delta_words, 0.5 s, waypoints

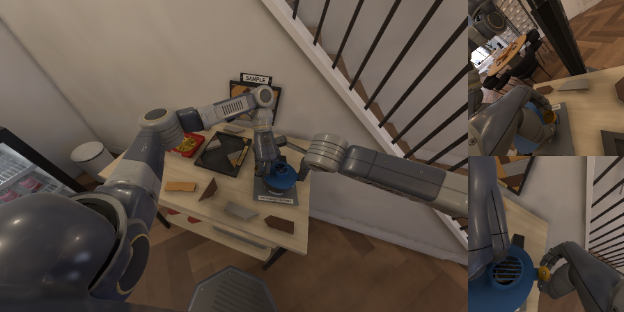R 242 442 329, 0 100 0, 56 0 83, 24, tips 12 26 125, 25 65 126, 6 64 125, -10 43 56, -22 42 50. L 90 442 349, 0 100 -1, -21 1 98, 25, tips 15 -25 125, 24 -66 126, 6 -64 124, -10 -42 56, -22 -42 51. Base. Head 20 47. Camera 556, 0 73 68, 100 0 0

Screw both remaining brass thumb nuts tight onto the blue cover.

R left 2 ccw 48 open 8t502498500i499504499m500506500r500497505l501498506 L left 2 away 1 ccw 48 tipleft 1 open 6t500503500i500496500m500496501r500502505l500503504 B500500500 E499500
